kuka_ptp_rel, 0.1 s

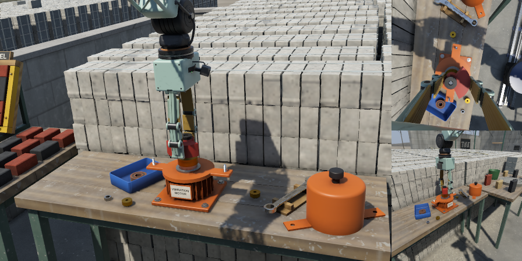R joints 4 54 70 0 56 -94, 998 -61 965, 0 0 -100, -100 0 0, 76. Torso joints 149. Camera -12 -505 1402, 87 35 -34, 35 -93 -7

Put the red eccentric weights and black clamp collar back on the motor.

PTP_REL {A1 0.00, A2 0.24, A3 0.23, A4 0.00, A5 -0.49, A6 0.00}
GRIP(66.6)
